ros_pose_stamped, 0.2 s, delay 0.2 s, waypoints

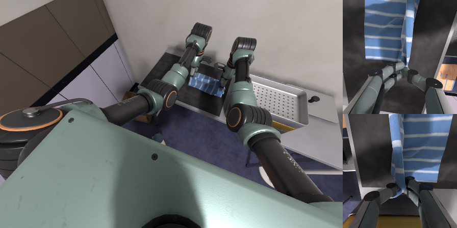R 650 -78 895, -1 0 -100, 100 0 -1, 0, tips 0 -3 144, 12 3 146, -12 5 148. L 659 101 913, 6 0 -100, -100 -1 -6, 0, tips 0 11 143, 12 1 145, -12 5 144. Base. Camera 114 24 1426, 42 17 -89, 37 -93 0
right_pose: {position: {x: 0.6499, y: -0.0779, z: 0.8950}, orientation: {x: -0.706, y: -0.708, z: 0.002, w: 0.004}}
right_gripper: {position: 0.0000}
right_thumb: {thumb_x: 0.0000, thumb_y: -0.0034, thumb_z: 0.1443}
right_index: {index_x: 0.0115, index_y: 0.0028, index_z: 0.1460}
right_middle: {middle_x: -0.0115, middle_y: 0.0049, middle_z: 0.1476}
left_pose: {position: {x: 0.6591, y: 0.1009, z: 0.9133}, orientation: {x: -0.710, y: 0.704, z: -0.023, w: 0.020}}
left_gripper: {position: 0.0000}
left_thumb: {thumb_x: 0.0000, thumb_y: 0.0112, thumb_z: 0.1428}
left_index: {index_x: 0.0115, index_y: 0.0015, index_z: 0.1450}
left_middle: {middle_x: -0.0115, middle_y: 0.0048, middle_z: 0.1440}
base: {forward: 0.0000, left: 0.0000, turn_left: 0.000}

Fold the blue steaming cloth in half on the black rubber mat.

right_pose: {position: {x: 0.6337, y: -0.0782, z: 0.8929}, orientation: {x: -0.705, y: -0.708, z: 0.029, w: 0.030}}
right_thumb: {thumb_x: 0.0000, thumb_y: 0.0223, thumb_z: 0.1274}
right_index: {index_x: 0.0115, index_y: -0.0169, index_z: 0.1342}
right_middle: {middle_x: -0.0115, middle_y: -0.0196, middle_z: 0.1337}
left_pose: {position: {x: 0.6390, y: 0.1012, z: 0.9111}, orientation: {x: -0.710, y: 0.704, z: 0.009, w: -0.009}}
left_gripper: {position: 0.0002}
left_thumb: {thumb_x: 0.0000, thumb_y: -0.0086, thumb_z: 0.1313}
left_index: {index_x: 0.0115, index_y: 0.0201, index_z: 0.1340}
left_middle: {middle_x: -0.0115, middle_y: 0.0191, middle_z: 0.1346}
base: {forward: -0.0005, left: 0.0001, turn_left: 0.000}
